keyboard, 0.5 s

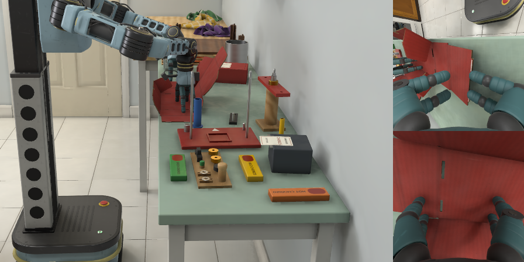R -28 631 1978, 1 100 0, -20 0 98, 112, tips 19 -67 130, 19 68 130, -19 66 130, -19 -67 130. L -77 620 2264, 3 76 -64, -4 64 76, 27, tips 19 23 110, 19 -20 109, -19 -20 109, -19 22 110. Base. Camera 644, 1 35 94, 100 -2 0

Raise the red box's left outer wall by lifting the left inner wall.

R> thumb -1 2 0 index 0 -1 2 middle 0 0 1 ring 0 1 0 L> d2 r32 s41 i6 x6 thumb 0 -1 0 ring 0 -1 0
